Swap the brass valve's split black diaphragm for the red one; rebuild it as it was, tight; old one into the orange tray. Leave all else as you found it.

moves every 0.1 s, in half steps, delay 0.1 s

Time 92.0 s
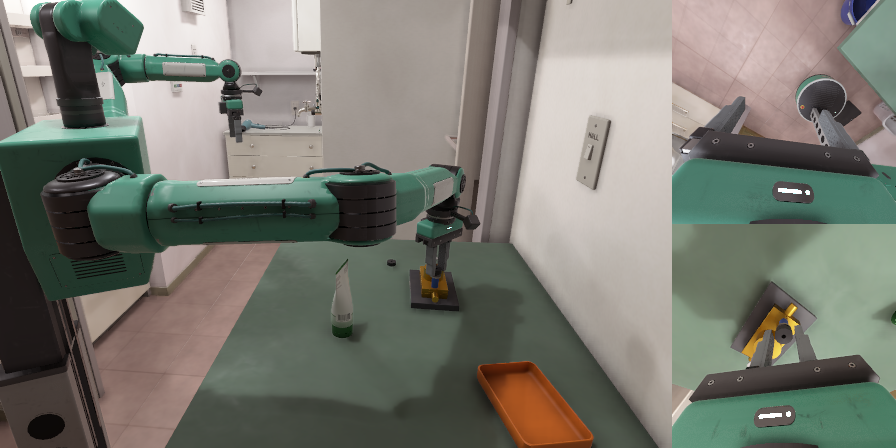C521 R558616470500600500422500438031e508549392 L414560609500600500538500408110e322504591

R498498496500500500469
hold
hold
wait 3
R498498496500456500500
R498498496500414500500
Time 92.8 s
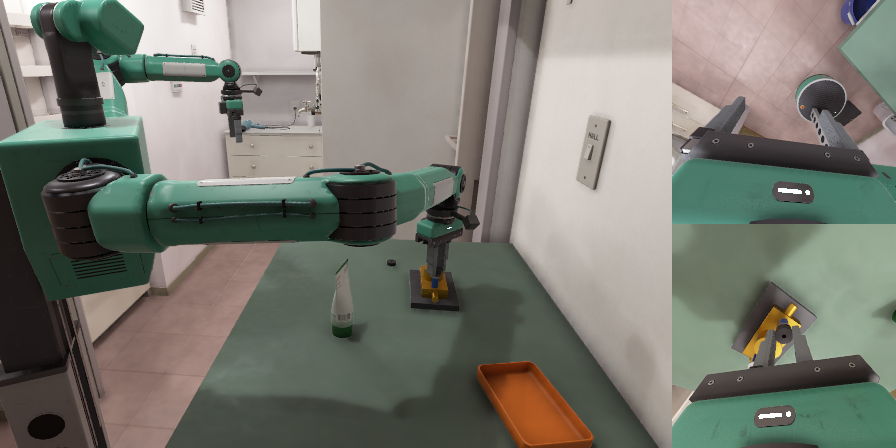C521 R558616470500600500424500435024e508549392 L414560609500600500538500408110e322504591

R498498496500400500500
R498498496500398500500
R498498496500398500500e501498508
R498498496500398502500
R498498496500398502500
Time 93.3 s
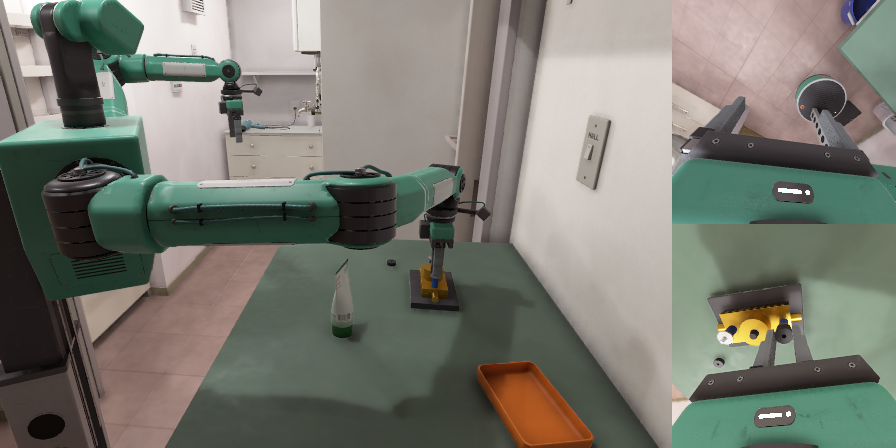C521 R558616470500600500509500400024e508549392 L414560609500600500538500408110e322503591

R498498496500400502500
R498498496500400502500
R498498496500398500500
R498498496500398500500
R498498496498398502500
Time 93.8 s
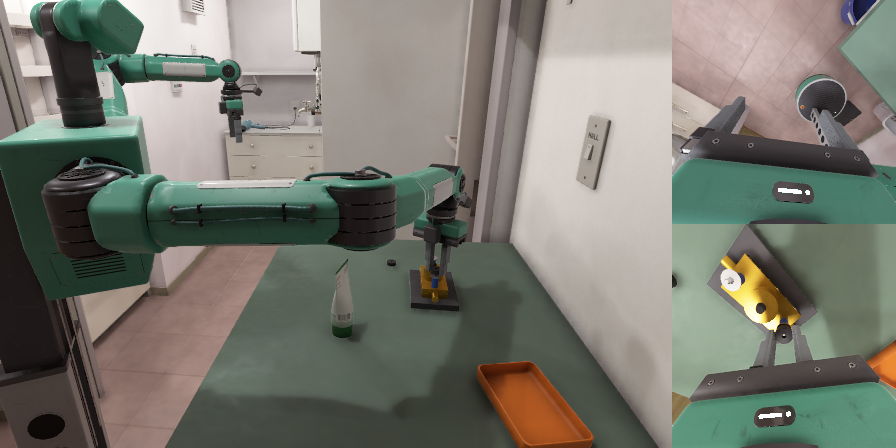C521 R558616470500600500582500442024e508550392 L414560609500600500538500408110e322503591

R498498496498398502500
R498496496500398500500
R498496496500398500500
R498494496498398502500
R498494496500398502500e499494508
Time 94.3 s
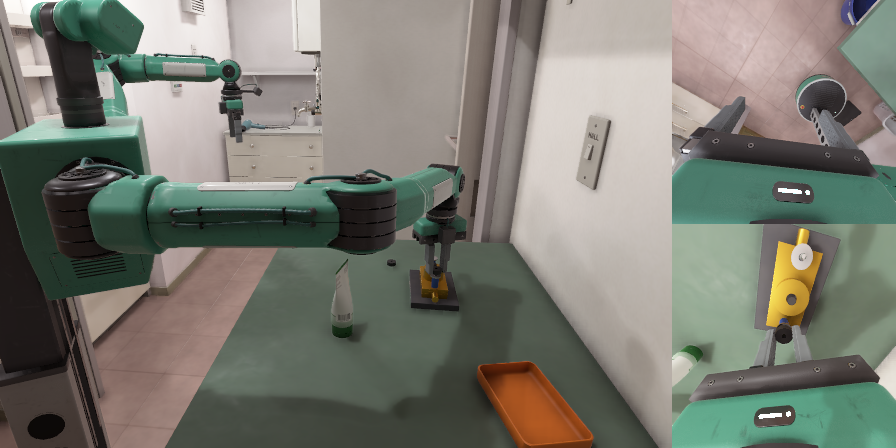C521 R558616470500600500590500543024e508552391 L414560609500600500538500408110e322503591

R498492496500404502500
R498492496498442500500
R498496496498480500500
hold
hold
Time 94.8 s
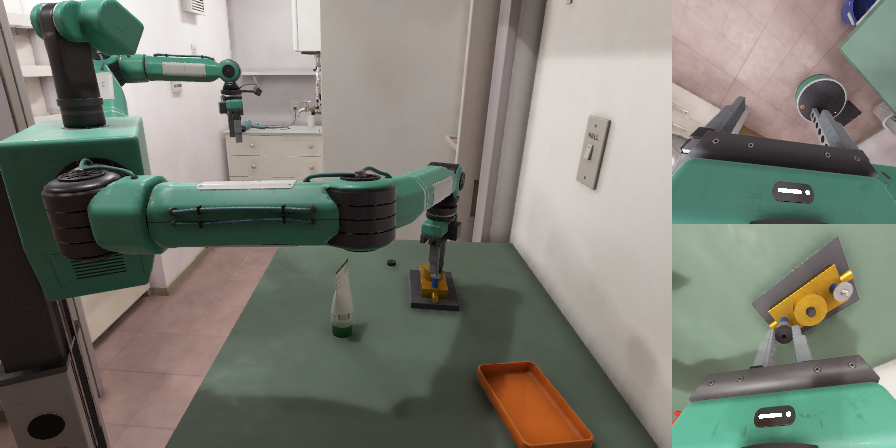C521 R558615470501600500553500584024e508550392 L414560609500600500538500408110e322504591

hold
hold
R498486498500514500500
R498474498500530500500
R494466497502534500500
R488466497502534500500
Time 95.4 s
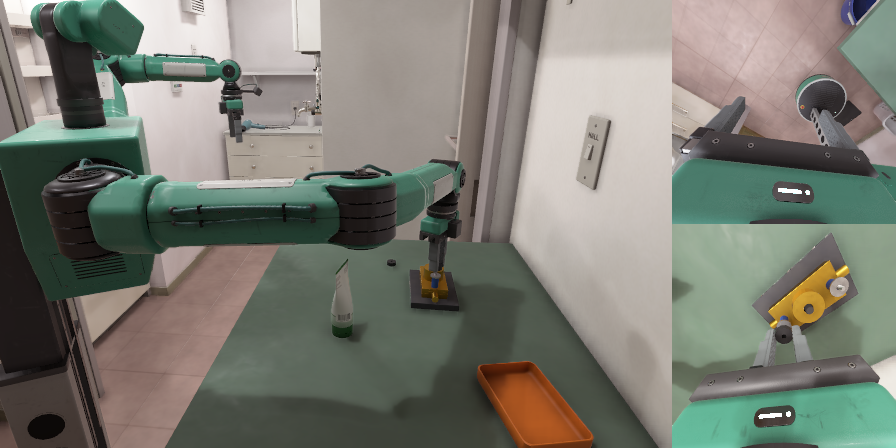C521 R558612470500600500565500576024e508548391 L414560609500600500538500408110e322504591

R478476496500534500500
R468492497500534500500
R460498498500534500500
R454500497500534500500
R448510497500534500500
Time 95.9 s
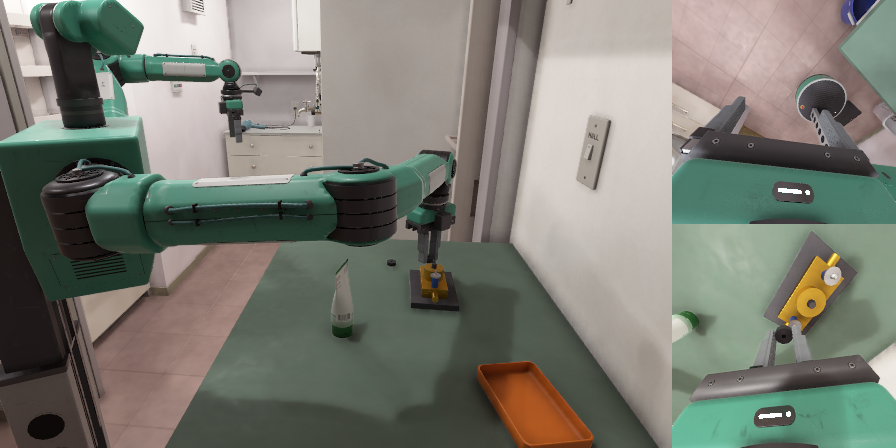C521 R551609470500600500584500554024e507547388 L414560609500600500538500408110e322504591

R446524496500534500500
R448546497500534500500
R450564497500534500500
R458578498500534500500
R466580496502534500500
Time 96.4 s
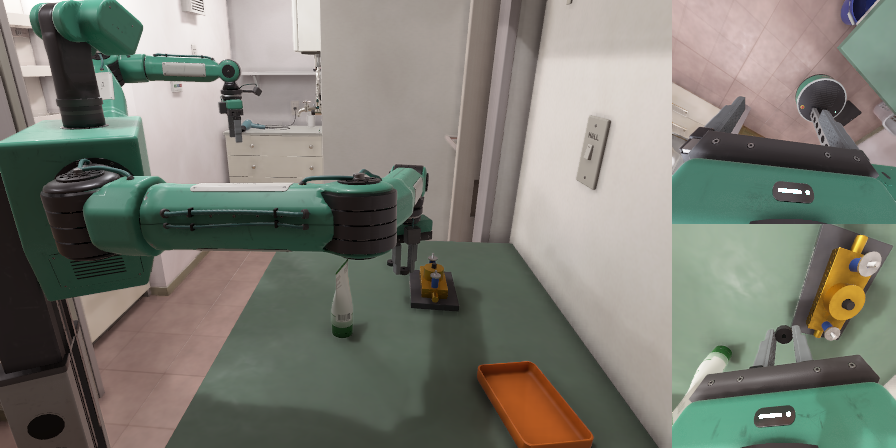C521 R536620470500600499598500521024e507552383 L414560609500600500538500408110e322504591

R476570497502534500500
R484554496500534500500
R492534497500532498500
R496518498500530498500
R498506498500520500500
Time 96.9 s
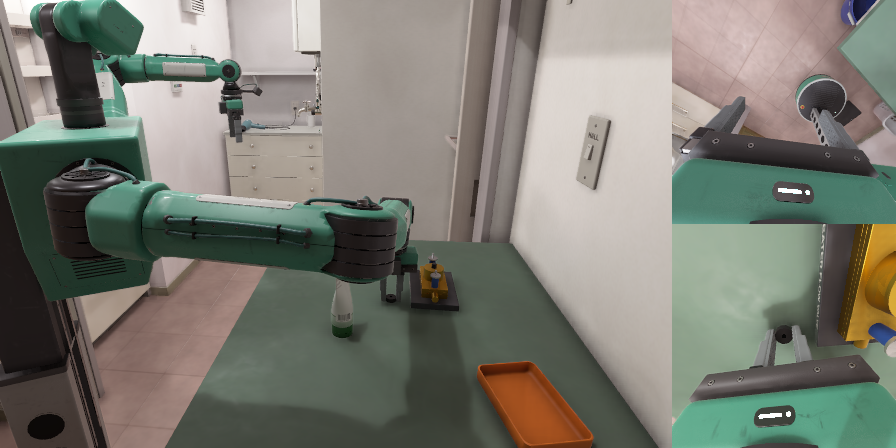C521 R532635470500600500600500492024e507558383 L414560609500600500538500408110e322504591

hold
hold
R500502496500498500510
R500502496500498500508
R500502496500500500500
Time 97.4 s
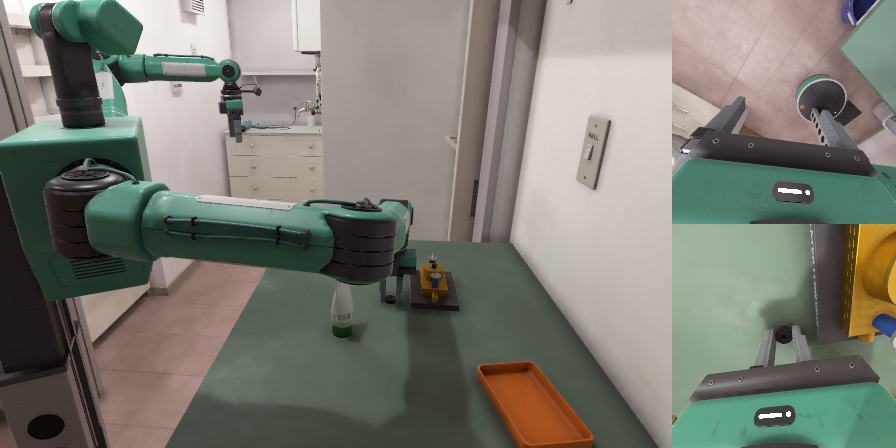C521 R532636470500600500599500483033e507559383 L414560609500600500538500408110e322504591

hold
hold
hold
hold
R498498498
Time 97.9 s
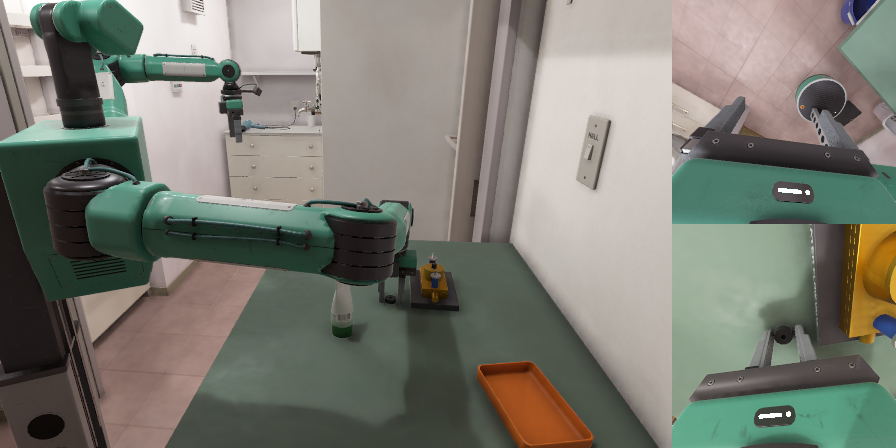C521 R532636470500600499599500483032e507559383 L414560609500600500538500408110e322504591

hold
R498496498
R498484498
R500468498e500480498
R506442497e502466502
R514418497500498500500
R530408497
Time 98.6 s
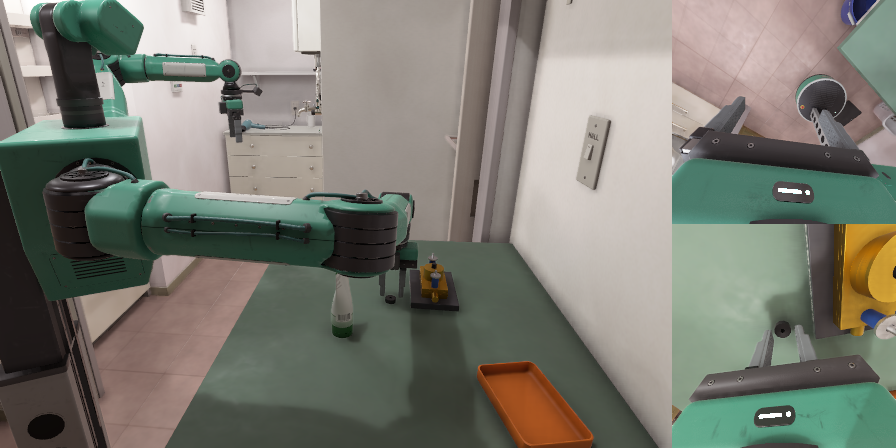C521 R533627470500600499599500483032e507552383 L414560609500600500538500408110e322504591

R549414497
R571432497500498500500
R581458498
R575486498500498500500
R559506496
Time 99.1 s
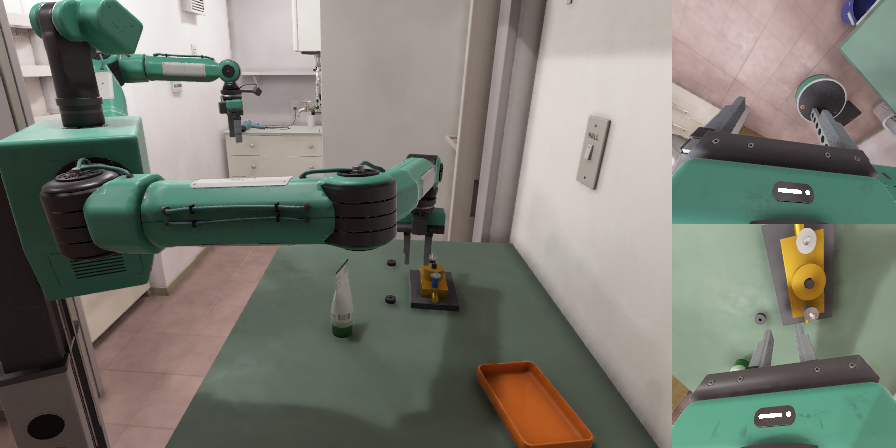C521 R548610470500600500599500485032e507547387 L414560609500600500538500408110e322504591

R539514496500498500500
R521512496
R506506497
hold
hold
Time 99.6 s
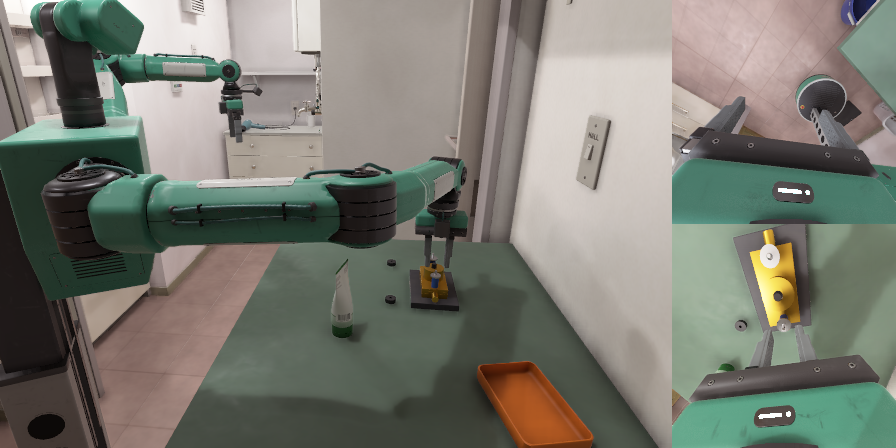C521 R558613470499600499599500486032e508549392 L414560609500600500538500408110e322504591

hold
hold
R500510498
R498522500
R498526500
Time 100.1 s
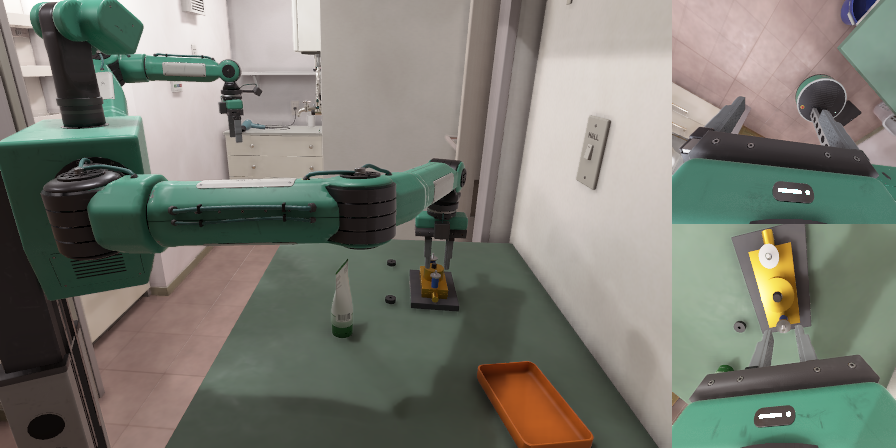C521 R558614470500600499599500486032e508549392 L414560609500600500538500408110e322504591

R498524498
R498516496
R498506496
hold
R498500498500500498488
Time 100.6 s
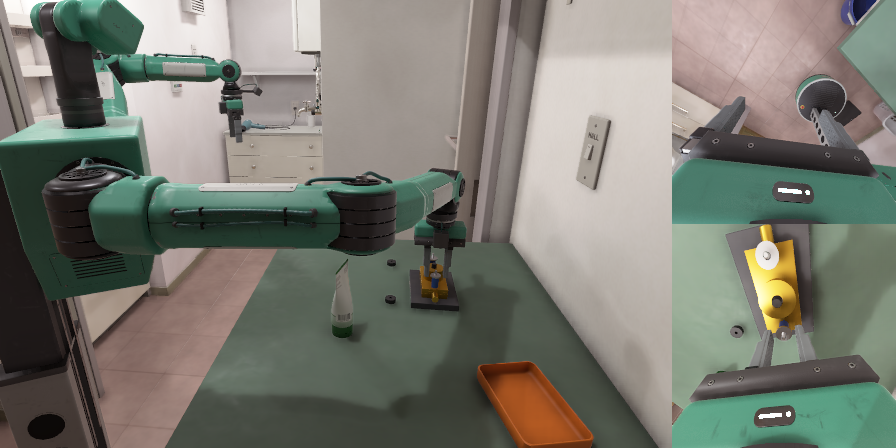C521 R558619470500600499599500486032e508552393 L414560609500600500538500408110e322504591

hold
hold
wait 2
R498498496502500500497
hold
hold
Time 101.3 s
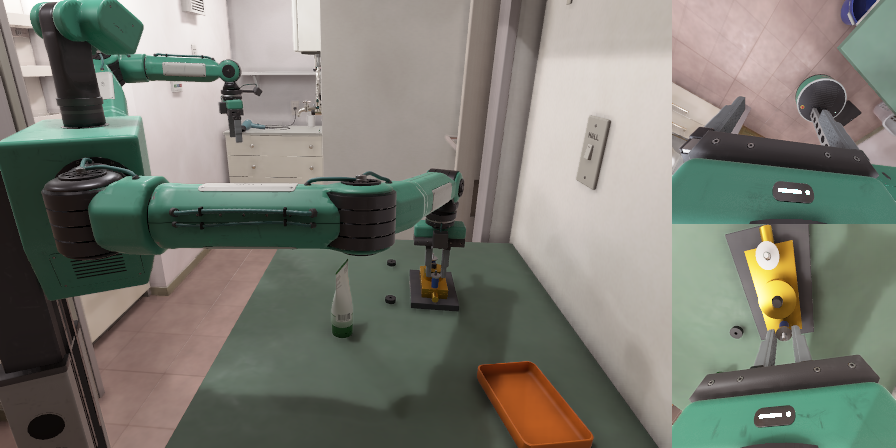C521 R558619470500600500599500486023e508552392 L414560609500600500538500408110e322504591

R498498498
hold
R498490498
R498480498
R498466498
R498458498
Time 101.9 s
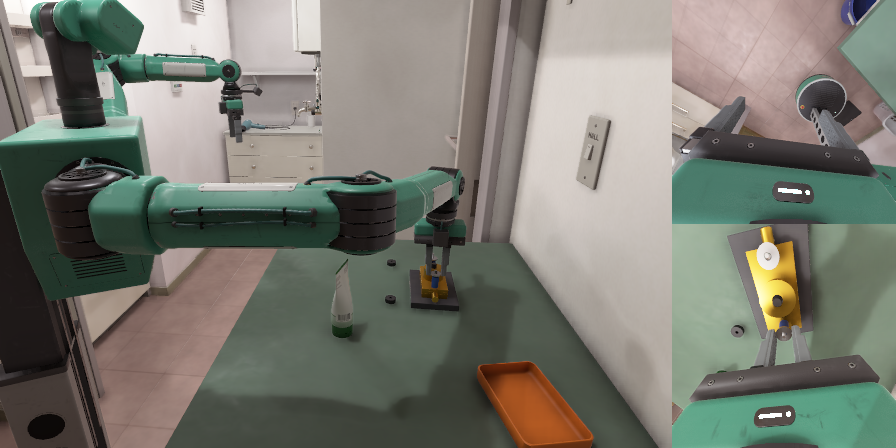C521 R558617470500600500599500486023e508551392 L414560609500600500538500408110e322504591

R492462499
R484474502
R467484509
R448496515
R431510523
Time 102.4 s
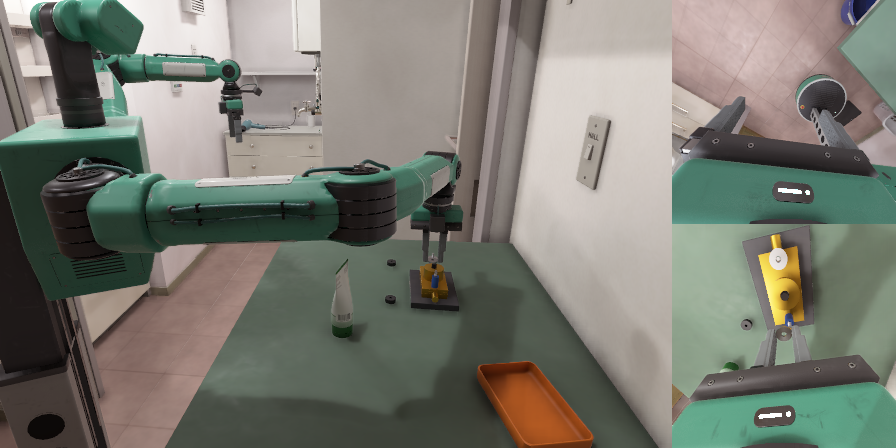C521 R553609472500600500599500486023e507547390 L414560609500600500538500408110e322504591

R423524526
R427546524e501514508
R440564520
R461578512
R479582504
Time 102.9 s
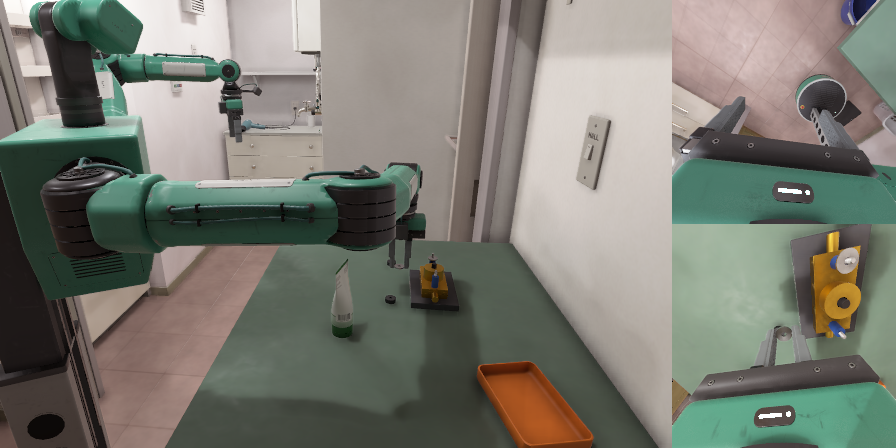C521 R535621479500600500599500486023e508553391 L414560609500600500538500408110e322503591

R492568499
R496552498500500500500
R498534498
R498518498
hold
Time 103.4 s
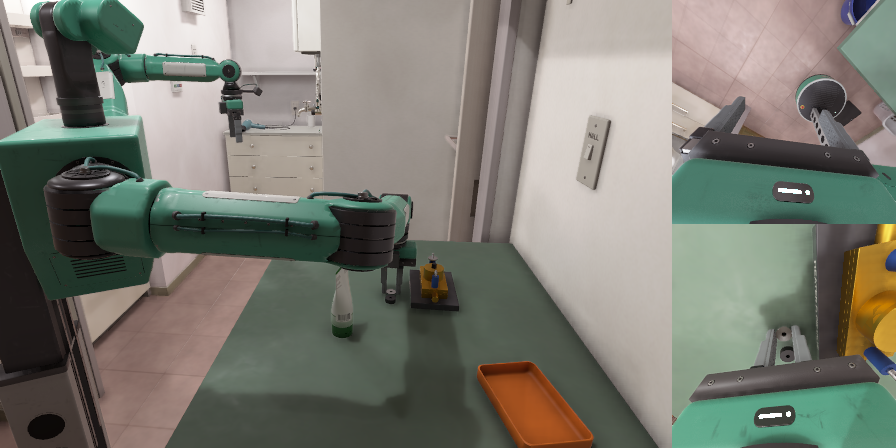C521 R533636480500600500599500486023e508559393 L414560609500600500538500408110e322503591

hold
hold
R500500496500500500508
hold
hold
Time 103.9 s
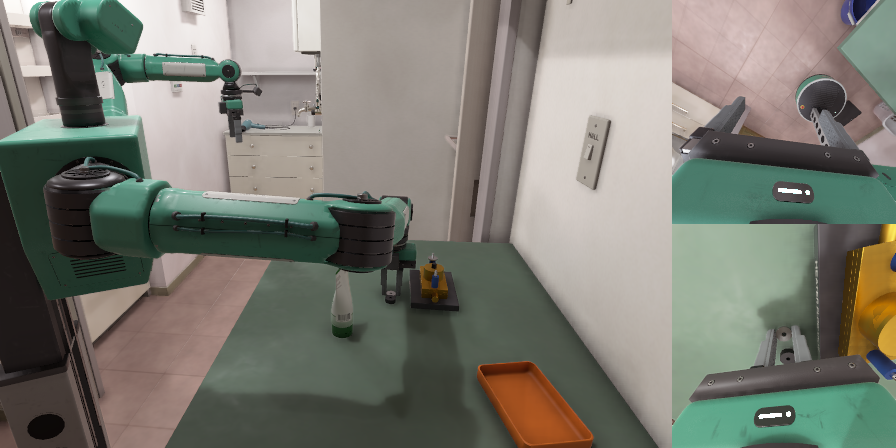C521 R533637480500600500599500486031e507559393 L414560609500600500538500408110e322503591

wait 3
R496486498
R496468498
R498438498
R500416496500500500494
R505404494
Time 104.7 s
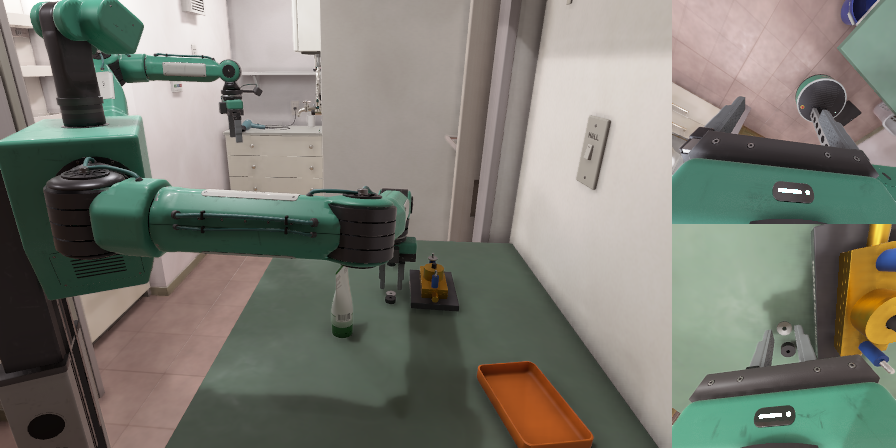C521 R533628480500600500599500486031e508554391 L414560609500600500538500408110e322503591

R513410491
R532432485
R549458477
R565478471
R576492468
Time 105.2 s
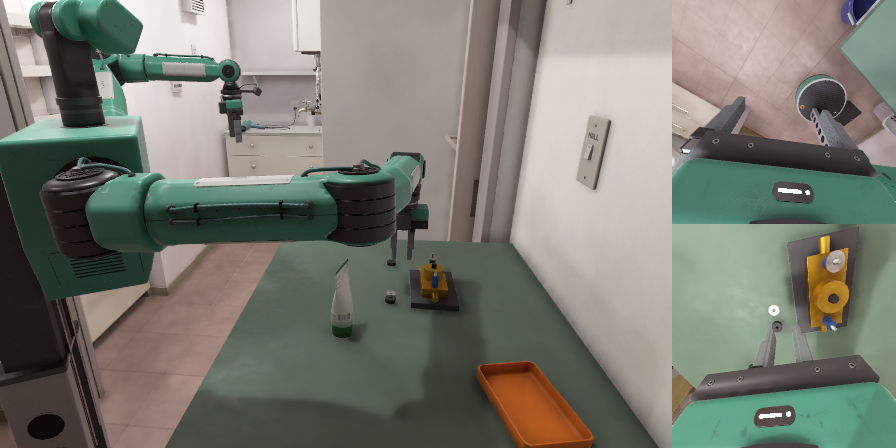C521 R542610476500600500599500486025e507547390 L414560609500600500538500408110e322503591

R569506471
R557512476
R536512482
R519512488
hold
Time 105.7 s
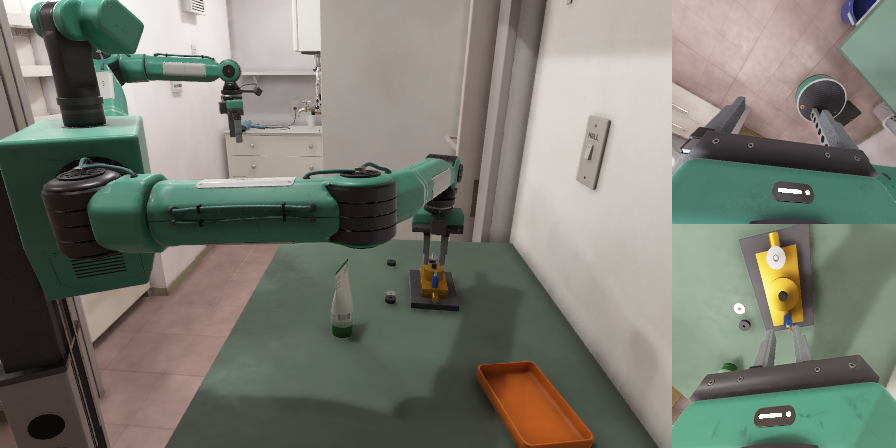C521 R557612470500600499599500486025e508549392 L414560609500600500538500408110e322503591

hold
hold
hold
hold
R500510498
R500522498e499506508
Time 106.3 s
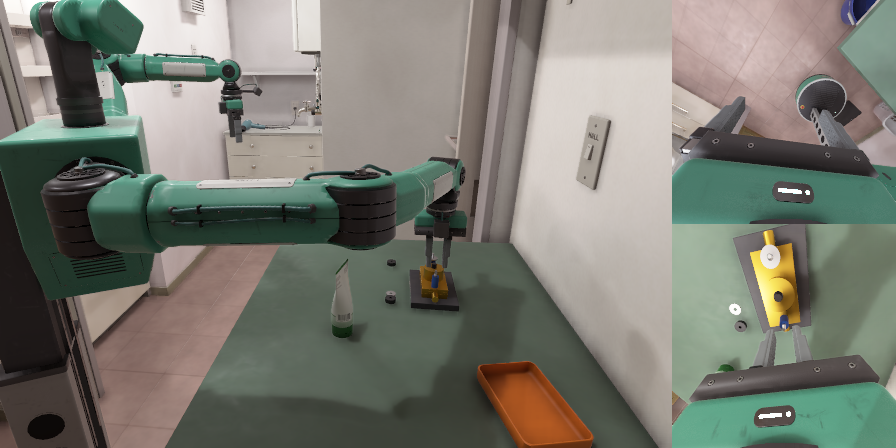C521 R558613470500600499599500486025e508550392 L414560609500600500538500408110e322503591

R498534498
R498538498
R498534498
R500522496
R498510496
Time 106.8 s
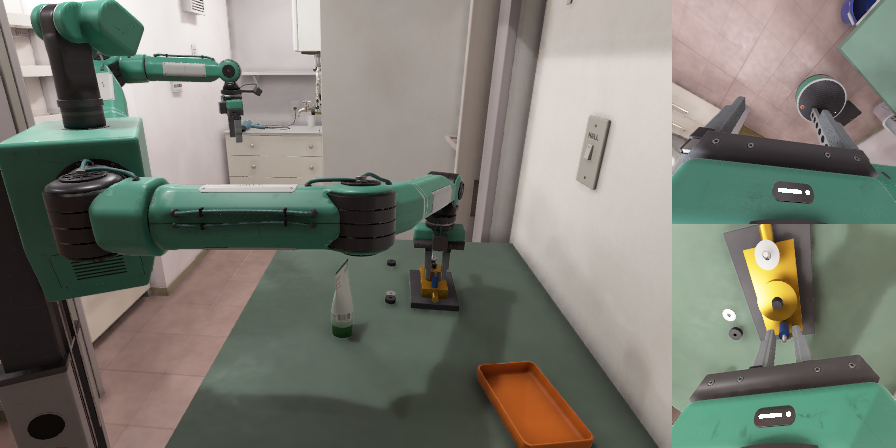C521 R558621471500600499599500486025e508553393 L414560609500600500538500408110e322504590

R498506496
R498502498
hold
R498498498500500500485
hold
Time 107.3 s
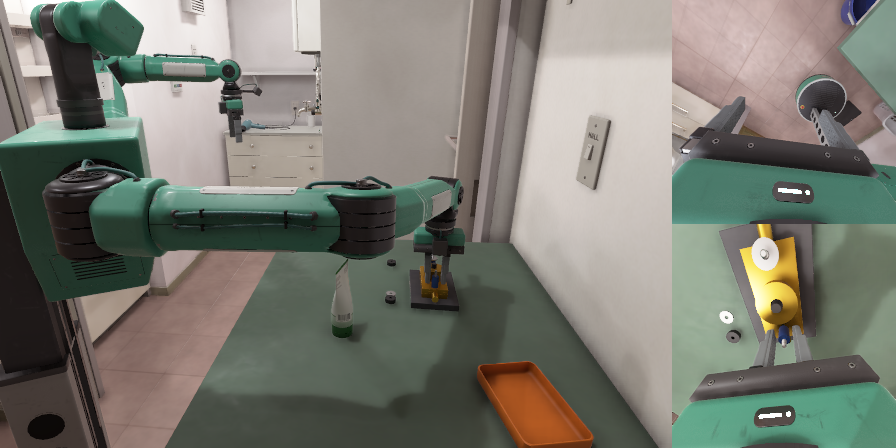C521 R558623470500600499599500486025e508554393 L414560609500600500538500408110e322504590

hold
hold
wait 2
R498486496
R498470496
R498444498
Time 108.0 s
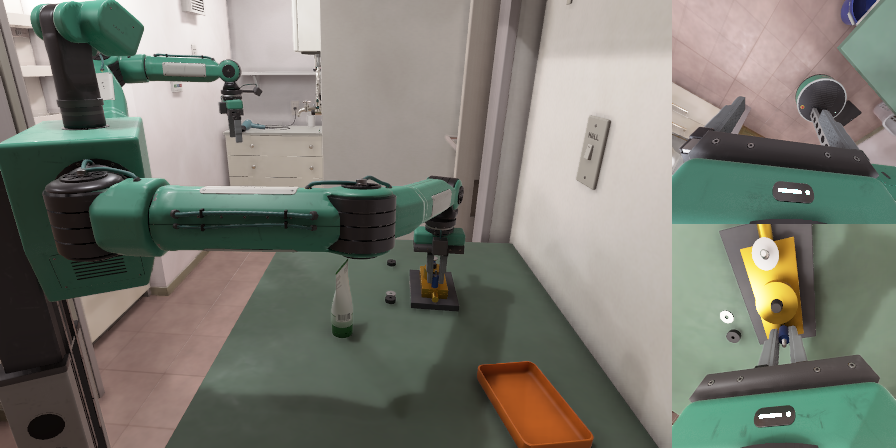C521 R558622470500600499599500486015e508553393 L414560609500600500538500408110e322504591

R498428498
R498434498
R496454498
R492476501
R485492508
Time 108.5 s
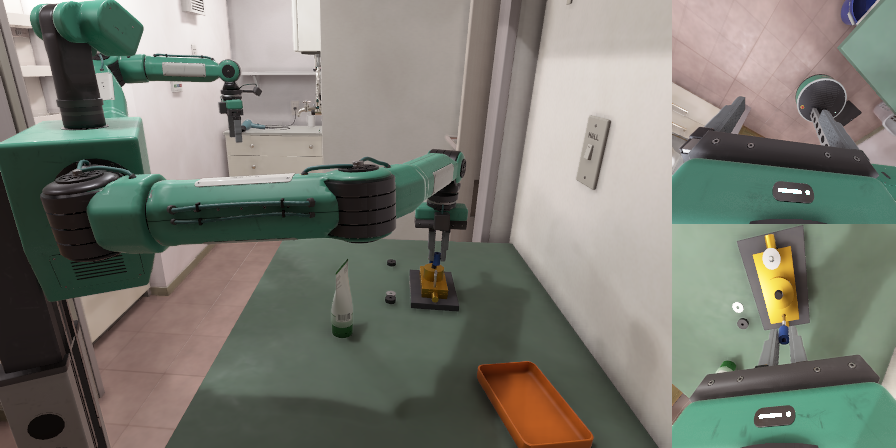C521 R557607471500600499599500486015e507546392 L414560609500600500538500408110e322504591

R469498523
R452500537
R434508551
R426522556
R430546553
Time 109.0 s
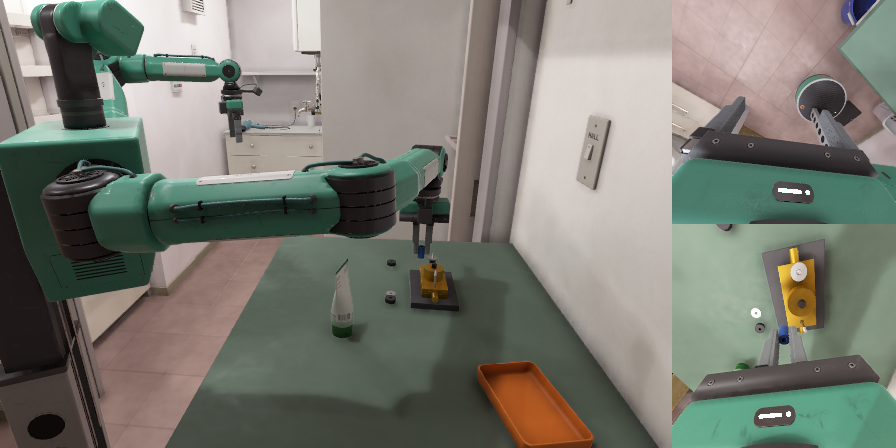C521 R548608479500600499599500486015e508546395 L414560609500600500538500408110e322504590

R445566542
R463578526
R478580514e498536518
R492568503
R496554498
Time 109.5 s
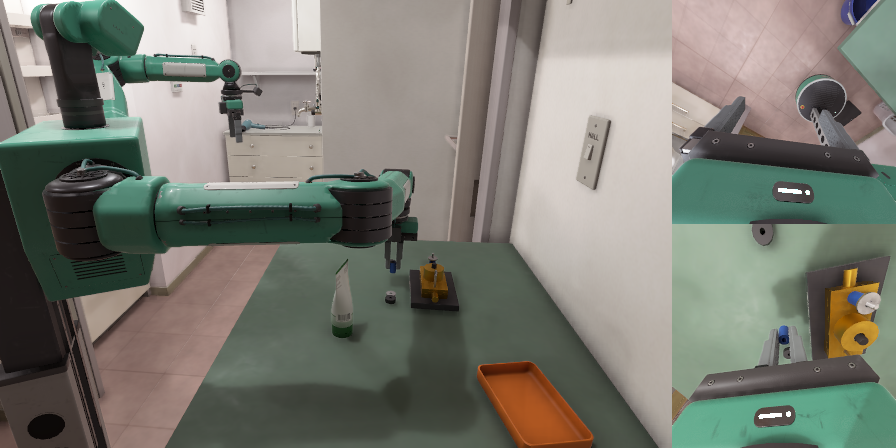C521 R534627490500600499599500486015e508556403 L414560609500600500538500408110e322503591

R498534498
R498518498
hold
hold
hold
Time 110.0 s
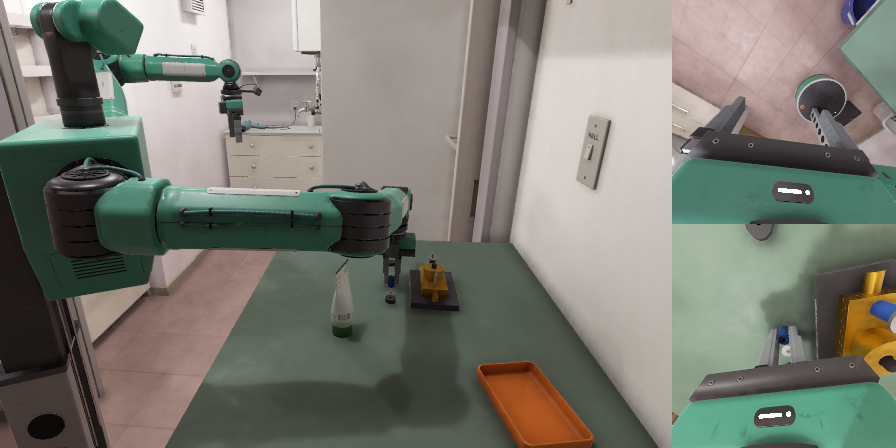C521 R534634490500600499599500486015e507558403 L414560609500600500538500408110e322504591

R498502498500500500510
R498502498500500500508
hold
R500498496
hold
hold
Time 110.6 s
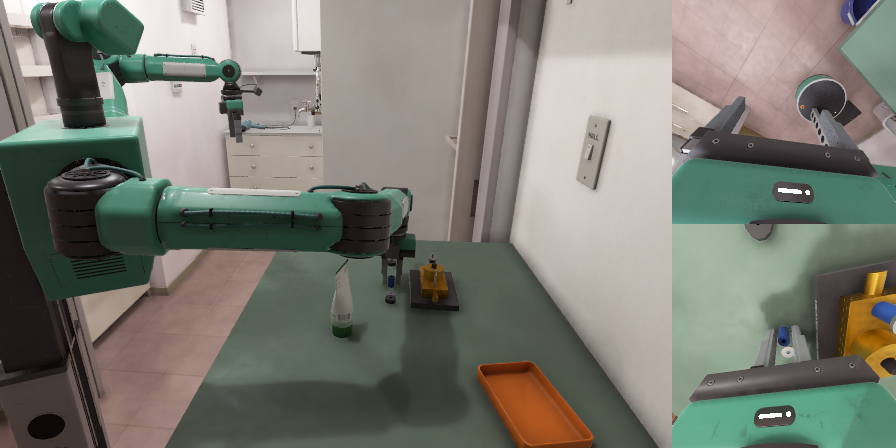C521 R535635490500600499599500486023e507559403 L414560609500600500538500408110e322504591

hold
R498484498
R498468498
R498444498
R498424498502498500510
R504414496
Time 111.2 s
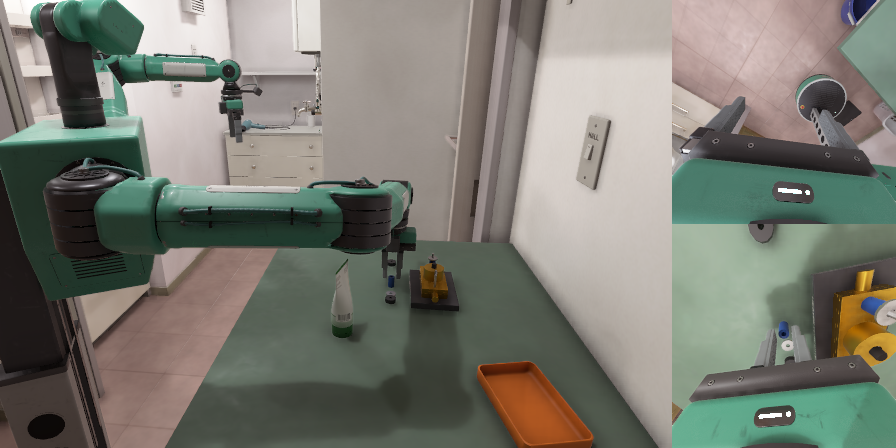C521 R534626490500600500599500486023e508553402 L414560609500600500538500408110e322504591

R514418497500500500500
R534438502
R552462505
R571480510
R581494511
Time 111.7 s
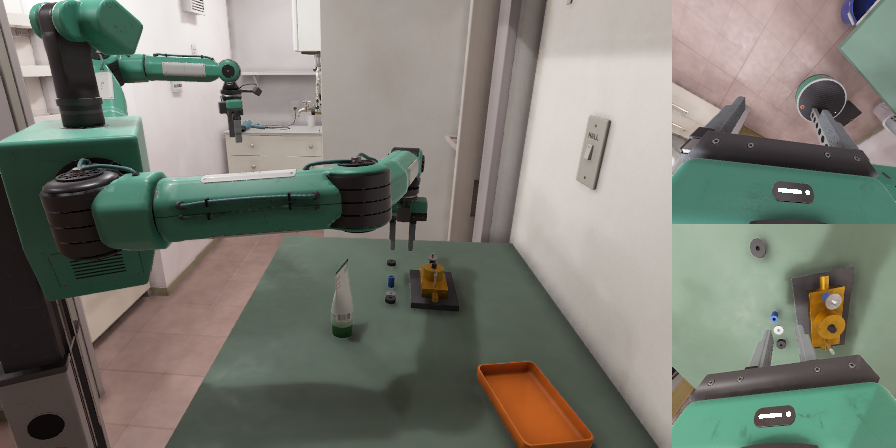C521 R544610491500600500599500487033e507548407 L414560609500600500538500408110e322504591

R574506508
R560510506
R540512502
R520512498
R508508497
